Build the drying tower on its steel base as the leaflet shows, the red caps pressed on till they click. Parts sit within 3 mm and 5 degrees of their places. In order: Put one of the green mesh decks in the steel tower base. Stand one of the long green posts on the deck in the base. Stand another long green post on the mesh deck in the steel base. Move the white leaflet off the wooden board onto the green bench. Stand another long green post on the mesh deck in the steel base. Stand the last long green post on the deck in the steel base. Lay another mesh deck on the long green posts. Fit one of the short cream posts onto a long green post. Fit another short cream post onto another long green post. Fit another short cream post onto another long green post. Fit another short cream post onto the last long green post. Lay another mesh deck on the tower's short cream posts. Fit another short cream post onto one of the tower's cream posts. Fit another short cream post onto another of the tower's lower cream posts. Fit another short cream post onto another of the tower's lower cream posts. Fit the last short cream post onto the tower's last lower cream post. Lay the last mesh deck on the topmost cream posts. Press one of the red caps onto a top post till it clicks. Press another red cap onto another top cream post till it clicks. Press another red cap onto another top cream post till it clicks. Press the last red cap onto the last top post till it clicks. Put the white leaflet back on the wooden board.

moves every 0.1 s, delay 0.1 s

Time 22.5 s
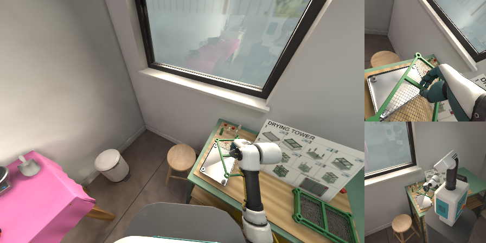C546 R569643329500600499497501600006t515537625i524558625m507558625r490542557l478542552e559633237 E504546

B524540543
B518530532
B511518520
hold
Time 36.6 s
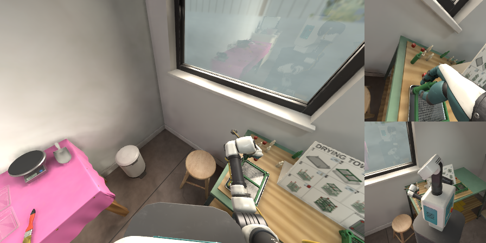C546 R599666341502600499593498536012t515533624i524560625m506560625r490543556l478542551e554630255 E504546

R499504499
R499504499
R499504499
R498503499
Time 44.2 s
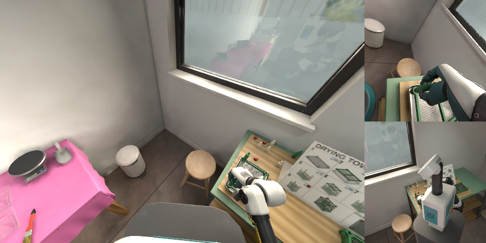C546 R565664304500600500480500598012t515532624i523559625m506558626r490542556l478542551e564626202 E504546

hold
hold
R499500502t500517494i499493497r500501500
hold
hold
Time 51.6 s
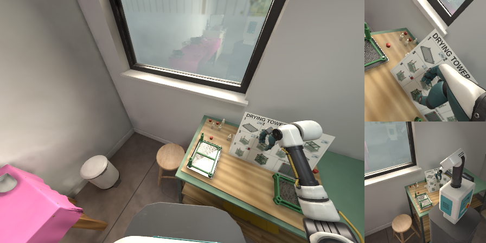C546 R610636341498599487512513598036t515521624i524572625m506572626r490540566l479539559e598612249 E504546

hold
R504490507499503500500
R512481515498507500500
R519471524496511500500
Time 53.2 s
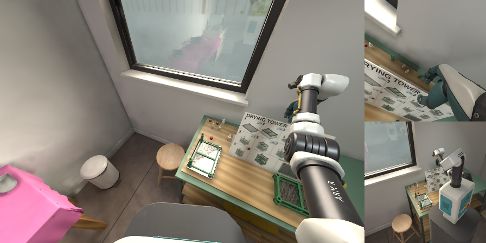C546 R643612366487596475548528583036t515521624i524572625m506572626r490540566l479539559e590576296 E504546

hold
hold
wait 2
R498498497
hold
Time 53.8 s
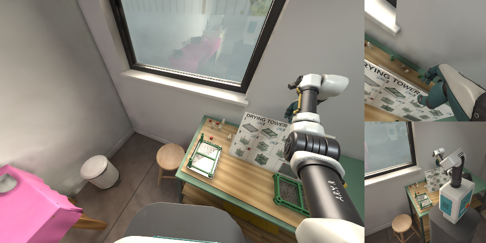C546 R644612366487596475548528583036t515521624i524572625m506572626r490540566l479539559e590576296 E504546

hold
hold
E490501
E466504
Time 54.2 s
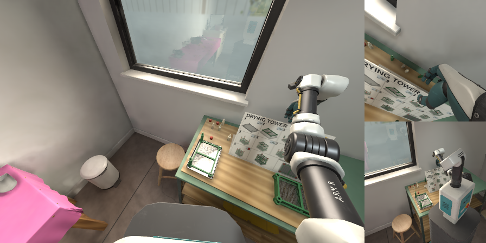C546 R643612366487596475548528583036t515521624i524572625m506572626r490540566l479539559e591577296 E504546

E433509
E401513
E380516
E376516
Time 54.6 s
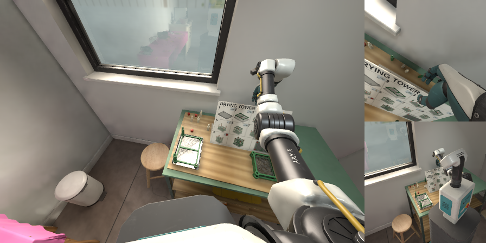C548 R600611401495596472523528593036t515521624i524572625m506572626r490540566l479539559e569576319 E488548

E390514
R500497497 E420510
hold
hold
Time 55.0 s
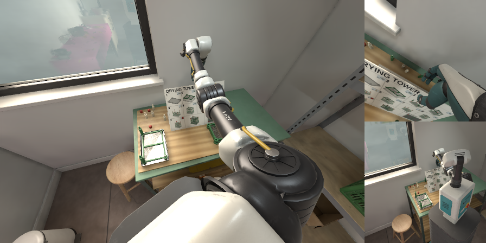C551 R517610428507596473480528594036t515521624i524572625m506572626r490540566l479539559e524575341 E462551

hold
hold
hold
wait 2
R500505495
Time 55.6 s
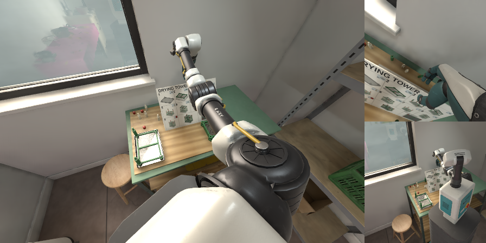C552 R509610428508596473477528593036t515521624i524572625m506572626r490540566l479539559e520575342 E460552

R501512492501501500500
R502518490
R502518491
R501517493
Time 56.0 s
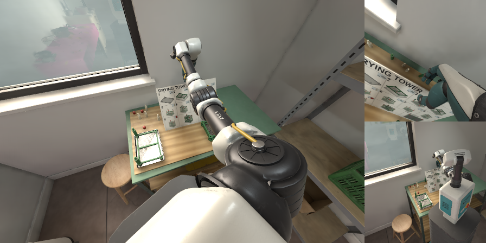C552 R510615427508596474477527594036t515521624i524572625m506572626r490540566l479539559e522581340 E460552

R501514494
R500508495
hold
hold
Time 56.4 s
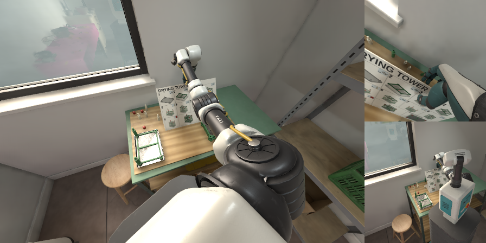C552 R510621425508596474478527594036t515521624i524572625m506572626r490540566l479539559e524586338 E460552

R500497498t500505500i500496500m500494500
hold
Rt500505500i500496500m500494500
Rt500504500i500496500m500494500
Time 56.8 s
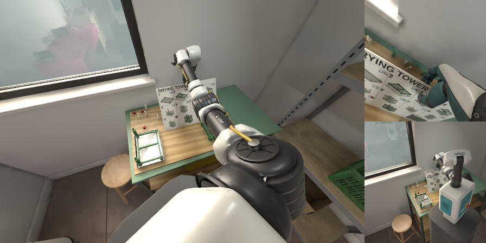C551 R510621425508596474477527594028t515525624i524569625m506567626r490540566l479539559e524586338 E460552

Rt500504500i500496500m500494500
Rt500504500i500496500m500494500
Rt500504500i500495500m500494500
Rt500504500i500496500m500494500
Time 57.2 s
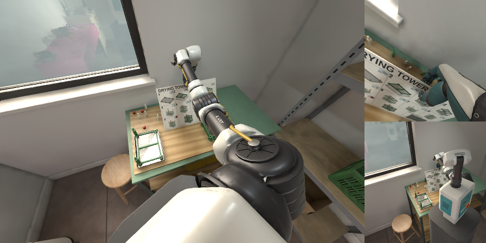C552 R510621425508596474477527594018t515529624i524564625m506560626r490540566l479539559e524586338 E460552

Rt500504500i500495500m500494499
Rt500505500i500495500m500494499
Rt500505500i500495500m500495500
Rt500505500i500495500m501500500
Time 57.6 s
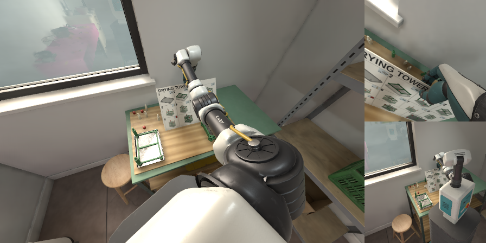C552 R510621425508596474477527594007t515534624i524558625m506554625r490540566l479539559e524586338 E460552

Rt500505500i500495500m500501500
Rt500501500i500495500
Rt501506498i499498499m499496498
Rt502519492i498493496m499489495r500501498l500500498
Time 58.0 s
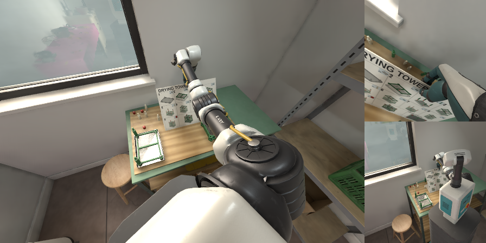C551 R510621425508596474477527594002t515537625i524553626m506555626r490540566l479539559e524586338 E460552

Rt504530485i496487493m499484491r500500497
Rt504533483i496485493m499483490l501500497
Rt504531484r500500497
R500497498500500500500i498485493m500482490r500500497l501500498
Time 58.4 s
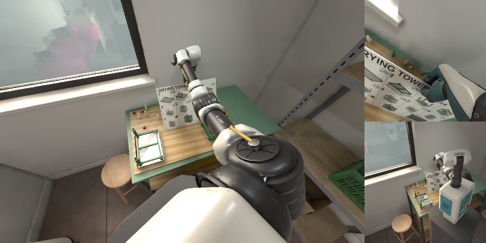C552 R510621425508596474477527593000t514541623i520553625m505553625r491540563l479539557e524586338 E460552

Rl500500498
Rr500500497l500500498
hold
Rr499500497l500501498
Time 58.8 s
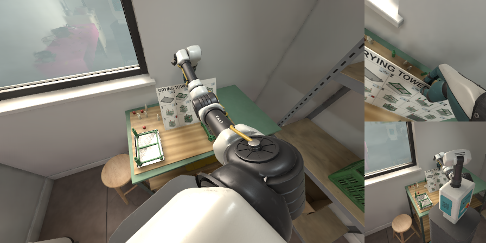C552 R510621425508596474477528593000t514541623i521553625m506553625r491540560l479539554e524586338 E460552

hold
hold
R500498498t504530485r500501498l500501498
R500497497
R502494492
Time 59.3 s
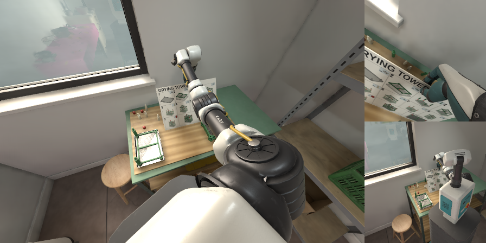C552 R510621425508596474477527593000t514541623i521552625m506553625r490540557l478541552e524586338 E460552

R504491485m498482489r500502499l500501499
R507487478
R509485472
R510483467
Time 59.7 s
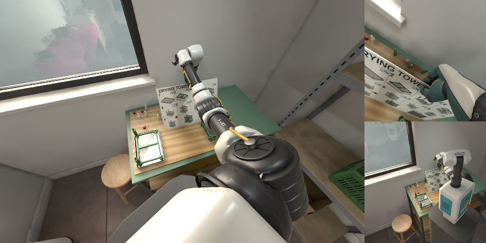C552 R512618419508596474477527594000t514541623i521552624m507553625r490542556l478542551e529590336 E460552

R510479467
R508471477499498500500
R507464490499495500500
R510460503499490500500
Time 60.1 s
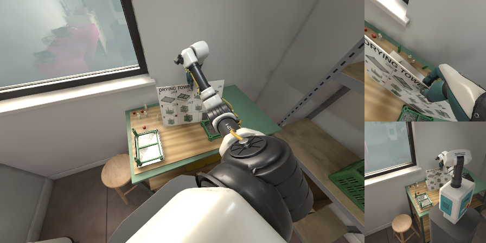C551 R515610409509596474476527593000t515540624i521552624m506551625r490542556l478542551e540595332 E460552

R516462510499487500500t502531484m498485491
R526467510500485500500
R534474506500485500500
R537481501500487500500
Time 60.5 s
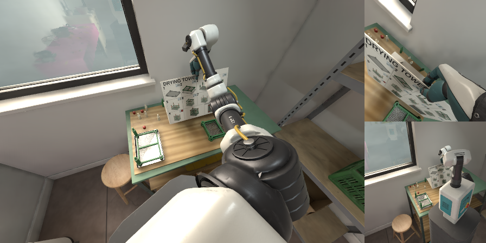C552 R523597412513596476459528587000t515540624i521552624m507551625r490542556l478542551e543586337 E460552

R533485498500489500500
R525488496500492500500
R517491496500494500500
R509494497t501531484i500486494
